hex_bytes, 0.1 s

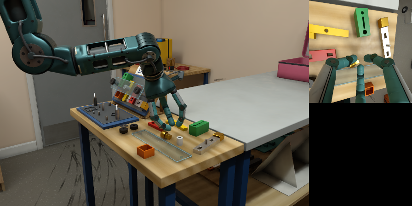R 49 292 747, 34 94 -8, 8 -12 -99, 20, tips 0 -18 152, 16 9 152, -16 9 152. Base. Camera 1192, 0 29 96, 100 1 0

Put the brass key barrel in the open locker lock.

7F681781482E7228A2DE2800800800800800800800800800800800800
